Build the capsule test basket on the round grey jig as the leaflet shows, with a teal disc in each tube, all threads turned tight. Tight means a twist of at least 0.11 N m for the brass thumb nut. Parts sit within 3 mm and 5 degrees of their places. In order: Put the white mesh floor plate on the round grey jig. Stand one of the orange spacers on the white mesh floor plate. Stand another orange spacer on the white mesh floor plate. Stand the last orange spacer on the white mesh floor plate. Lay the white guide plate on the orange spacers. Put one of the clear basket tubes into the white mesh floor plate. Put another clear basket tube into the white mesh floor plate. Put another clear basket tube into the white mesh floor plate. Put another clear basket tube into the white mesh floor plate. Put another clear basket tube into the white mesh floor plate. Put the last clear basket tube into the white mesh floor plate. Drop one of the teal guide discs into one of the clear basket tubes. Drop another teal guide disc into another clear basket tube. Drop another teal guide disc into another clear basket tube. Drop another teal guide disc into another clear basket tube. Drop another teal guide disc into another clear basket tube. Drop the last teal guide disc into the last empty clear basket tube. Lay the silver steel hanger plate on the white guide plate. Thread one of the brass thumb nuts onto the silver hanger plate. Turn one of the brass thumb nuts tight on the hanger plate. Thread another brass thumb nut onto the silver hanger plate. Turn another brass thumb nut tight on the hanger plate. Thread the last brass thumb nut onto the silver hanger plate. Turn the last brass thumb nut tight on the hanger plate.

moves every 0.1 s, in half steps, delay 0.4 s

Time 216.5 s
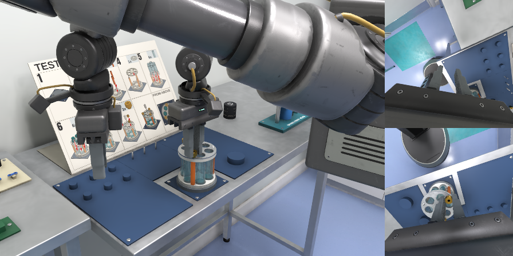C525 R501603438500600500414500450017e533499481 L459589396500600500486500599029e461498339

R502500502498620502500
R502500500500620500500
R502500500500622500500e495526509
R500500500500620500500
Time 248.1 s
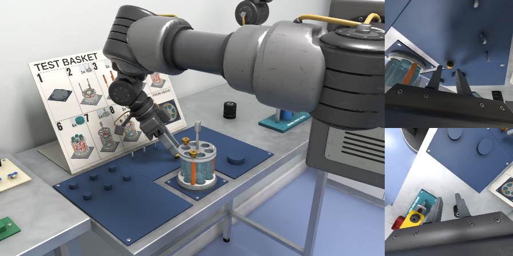C525 R541589517500600500401500489031e588492545 L490621476557582503494501600032e475534419

L500498500500500500479
hold
L500500500
hold
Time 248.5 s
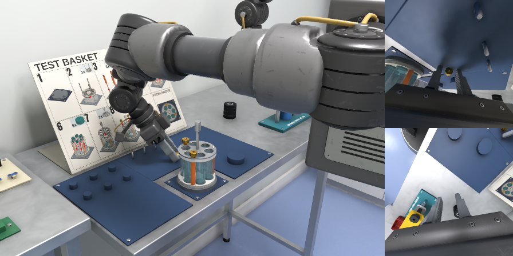C525 R540589517500600500401500489031e587492545 L490625476557582503493501600032e475538419

hold
hold
hold
hold
L498490498500502504500
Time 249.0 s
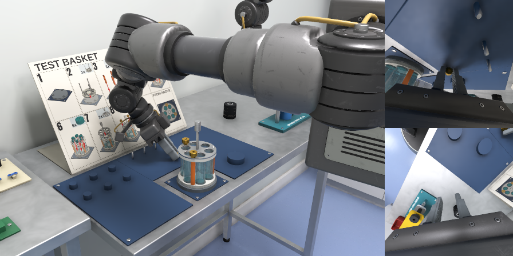C525 R540589517500600500401500489031e587492545 L490625477557582503493501600017e476538419

L497480496501506510500
L493468493500512518500
L489464489499516522500
L486458484501518528500
L480456479502520531500
L475458475504522533500
L470464468504524535500
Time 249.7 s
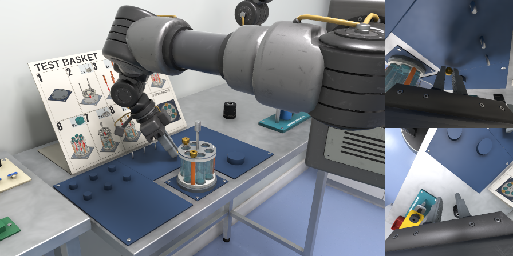C525 R540589517500600500401500489031e587492545 L489621476550586500499500600017e475530419

L466472462504524535500
L467476460506524533500e494440471
L467482460508524533500e492444467
L465486457510522533500
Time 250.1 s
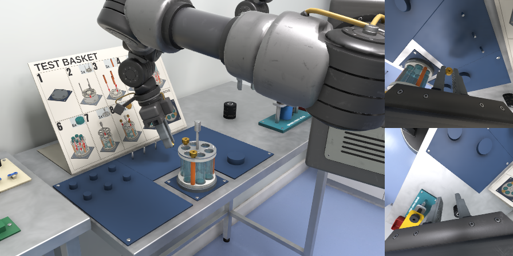C525 R540589517500600500401500489031e587492545 L484613471530595496513500599017e474517416

L465492457512522534500
L465496455512524532500
L467500454514524532500
L471504454514524532500e472502450
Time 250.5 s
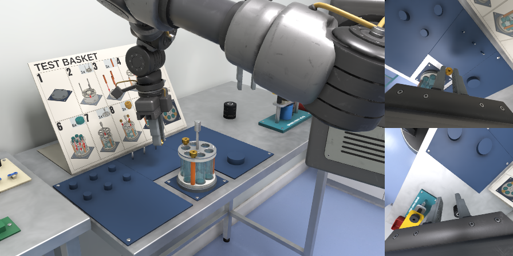C525 R540589517500600500401500489031e587491545 L478608463506600498529500596017e472506409

L473508456516522530500e461524441
L473512456518522530500e461532441
L475516459520524531500e466530445
L483518460521524529500e467542443
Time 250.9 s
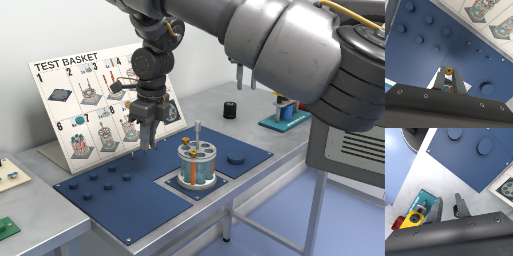C525 R540589517500600500401500489031e587492545 L472608456487599506543500590017e470502403

L489522462521524527500e463560437
L493524463523522527500e464566429
L496528465525524525500e464582415
L502530470525522525500e468614387
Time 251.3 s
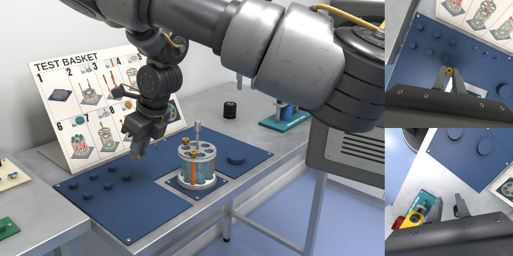C525 R540589517500600500401500489031e588492545 L466610447469592522557500582017e463507391

L505524476522518521500e477616378
L506518483518514514500e491600376
L509516491515512510500e503598377
L509512493515512510500e520606368
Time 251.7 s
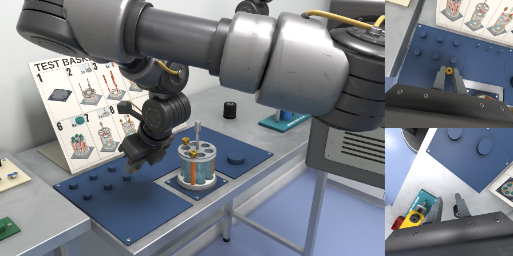C525 R540589517500600500401500489031e588492545 L465615439457579544571500570017e454526372

L511514493515512512500
L507512491515512512500
L503510490515510510500
L501506494513510510500
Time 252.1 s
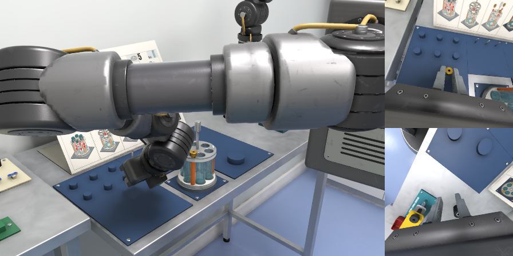C525 R540589517500600500401500489031e588492545 L466619436455570555577499564017e453540354

L502504498511506507500
L502504502
L500506502
L500506504
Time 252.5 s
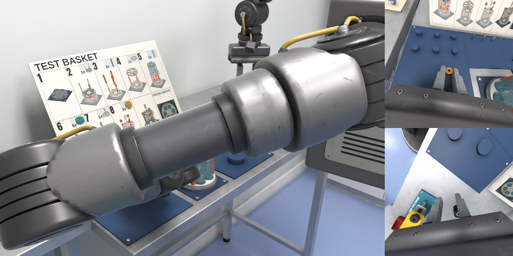C525 R540589517500600500401500489031e588492545 L468623433455561565582500558017e462564331

L500504502
hold
L500502500
hold
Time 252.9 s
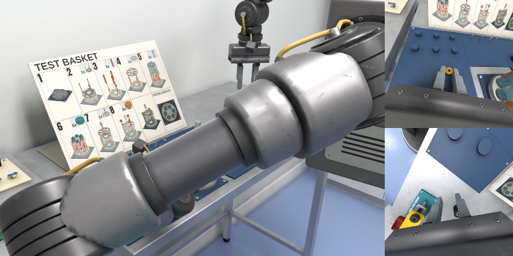C525 R540589517500600500401500489031e588492545 L468624433454558568583500556017e464568329

hold
L500502500500500500514
hold
hold
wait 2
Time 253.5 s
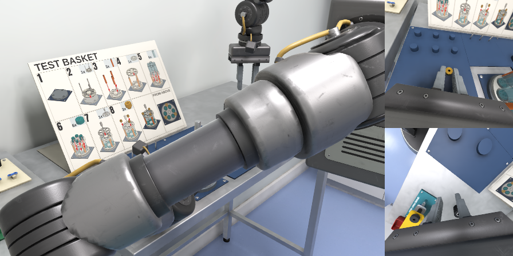C525 R541589517500600500401500489031e587492545 L468624433454557568583500556017e464568329

hold
L502500502498500498500
L502500502493500495500
L502500502489498491500
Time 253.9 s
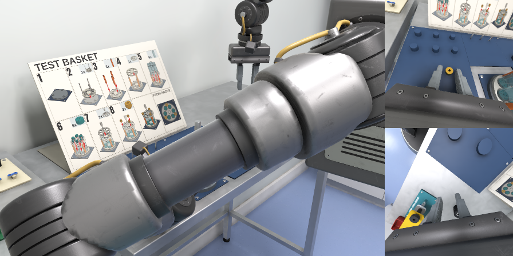C525 R540589517500600500401500489031e587492545 L468625433454557568583500556031e465568329

L502498502483494488500
L502498500482492486500
L498496500478492485500
L496498498476490483500
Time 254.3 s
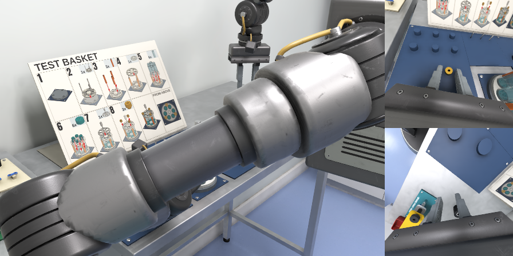C525 R540589517500600500401500489031e587492545 L469625433455560566583500556031e463566331

L493496495474490483500
L495498495472488480500
L497496496469486476500
L499494496467486474500
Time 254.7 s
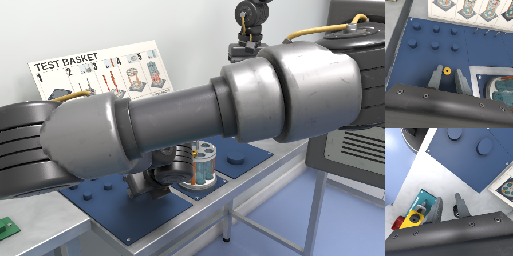C525 R540589517500600501401500489031e587491545 L469624434460574554580499561031e454545350

L500492496467486472500e508440562
L502492498469488472500e510454552
L504490500471488472500e509460539
L504492500473488471500
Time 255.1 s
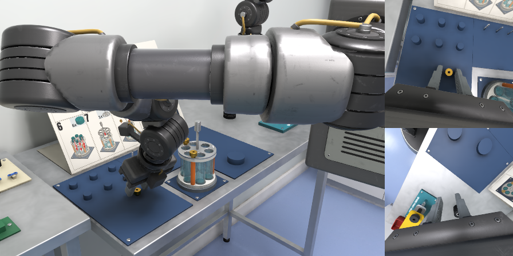C525 R540589517500600500401500489031e587491545 L468623433467586539575499566031e453533364

L504490500473488471500
L504492500477490475500
L504494499482492480500
L502496498488494486500
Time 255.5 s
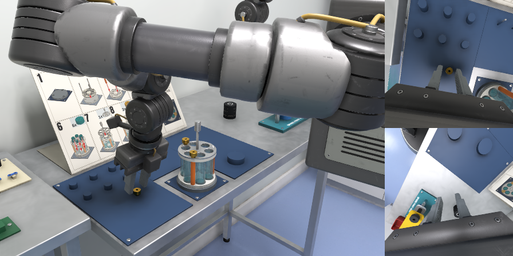C525 R540589517500600500401500489031e587491545 L468622433482597517569500573031e455523374

L500496498493496491500
L500498500497498496500
hold
hold
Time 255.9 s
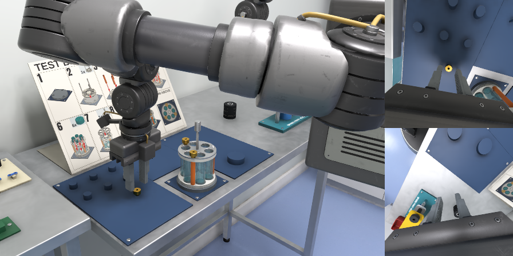C525 R540589517500600500401500489031e587492545 L469620432498600501563500578031e456521380

L500502500
L500512500
L500522500
L500526498
L500524498
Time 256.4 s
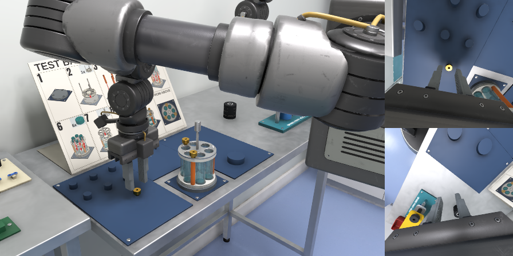C525 R540589517500600500401500489031e587492545 L469620432500600500562500578031e456521381

L500514500
hold
hold
L500500500500500500481
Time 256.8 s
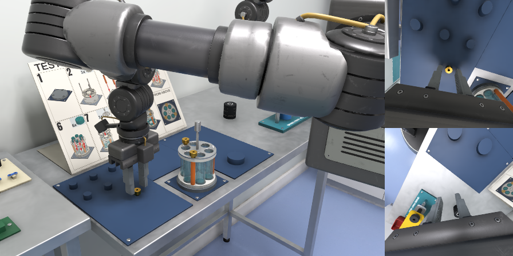C525 R540589517500600500401500489031e588492545 L469624432500600500562500578031e456524381

hold
hold
hold
hold
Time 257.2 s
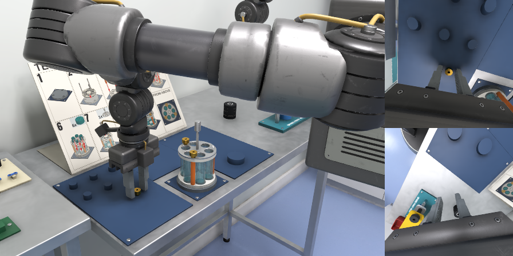C525 R540589517500600500401500489031e587492545 L469625432500600500562500578030e456525381

L500500498500500500494
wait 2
L500500500
hold
L500494502500498500500
L502482502500492500500
L501466504500484500500
L503454504500476500500
L507442509500470500500
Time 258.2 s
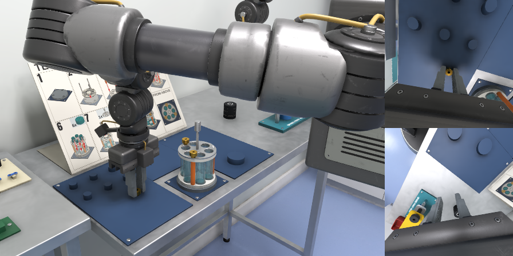C525 R540589517500600500401500489031e587492545 L469625432500600500562500578017e456525381

L510434513500466500500
L514432520500462500500e511456511
L517434524498460500500e514454518
L521436529498460500500e519450527
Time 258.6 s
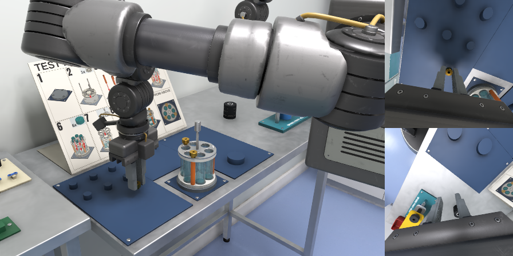C525 R540589517500600500401500489031e587492545 L469620433500600500554500584017e456521381

L524438533500460500500e523442527
L528442538500460500500e524448531
L532446538500458500500e524462533
L535452541500460500500e528464538
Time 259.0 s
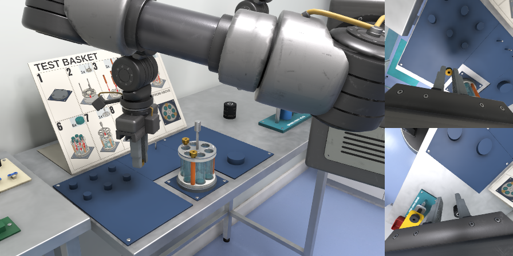C525 R540589517500600500401500489031e588492545 L472605437500600500528500596017e459511384

L539456543500460500500e533456540
L543462546500460500500e533462542
L547468544500460500500e529478542
L553478541500460498500e525490541
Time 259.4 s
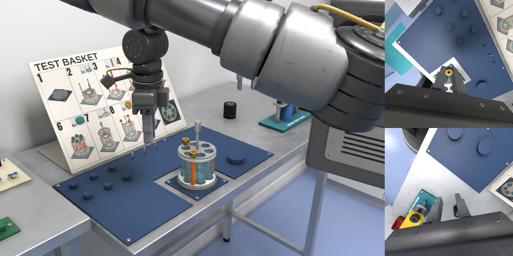C525 R540589517500600500401500489031e587492545 L477595444500600500503500600017e463503388

L558488535500460498500
L561500528500458500500e525496541
L562510518500458500500e528492538
L562522506500460500500e518502530
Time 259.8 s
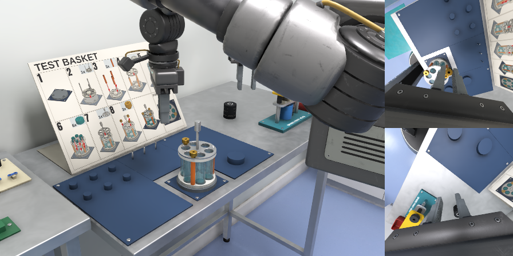C525 R540589517500600500401500489031e587492545 L485587453500600500475500597017e469496397

L557532495500460500500e509518525
L552540484500460500500
L547546476500460498500
L538544470500462498500
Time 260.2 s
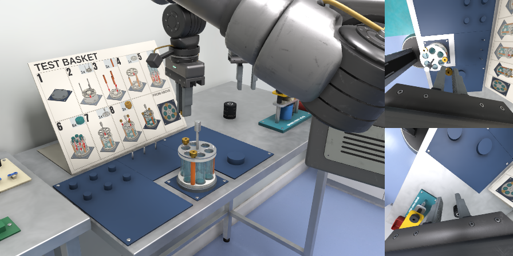C525 R540589517500600500401500489031e587492545 L498587459500600500446500584017e475495407

L530538471500468500500
L521528478500476500500
L514520484500484500500
L507512491500490500500
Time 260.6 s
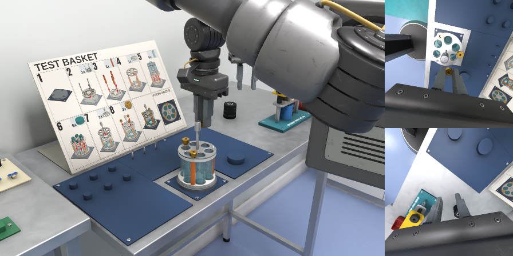C525 R540589517500600500401500489031e588492545 L508594456500600500427500569017e475500410

L503504494
hold
hold
hold
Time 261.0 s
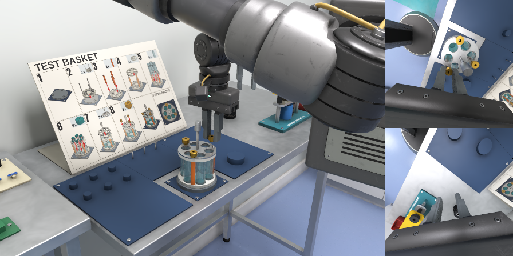C525 R540589517500600500401500489031e588492545 L513600452500600500416500554017e474506411

L500502500
L500504500
L500506498
L500506500
L500508500
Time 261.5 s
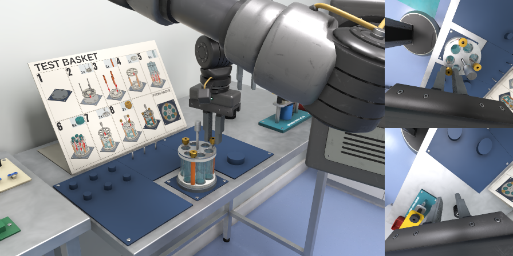C525 R540589517500600500401500489031e588492545 L513600451500600500415500553017e474506411

L500506500500508500490
L500506500500546500500
L500502500498588500500e506488503
L500502500498614500500
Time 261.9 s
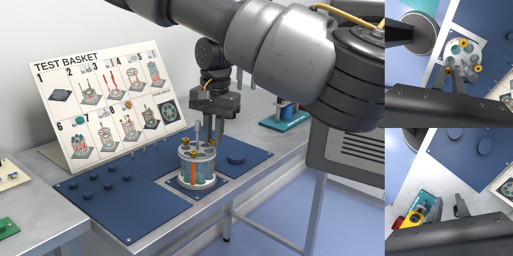C525 R540589517500600500401500489031e588492545 L513602451500600500415500553017e474507412

L500502500500620500500
L500504500500620500500e508486503
L500504500500622500500
L500502500500622500500
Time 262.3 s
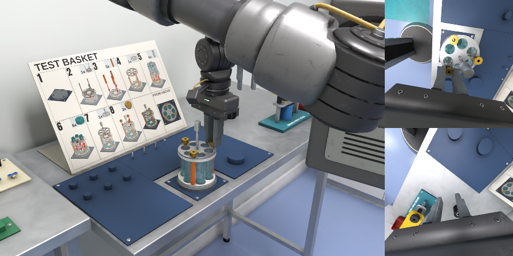C525 R540589517500600500401500489031e588492545 L513602451500600500442500581017e474506412

L500502500500622500500
L500504500500620500500e508486503
L500504500500622500500
L500502500500620500500
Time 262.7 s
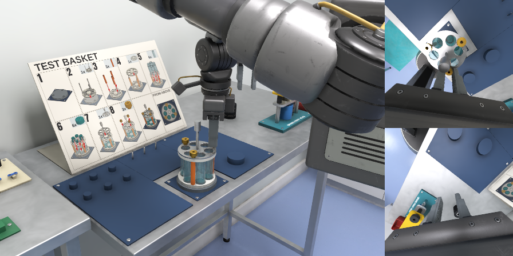C525 R541589517500600500401500489031e588492545 L513602451500600500520500598017e476503412

L500502500500622500500e508488503
L500504500500620500500
L500504500500620500500
L500502500500620500500e510486503
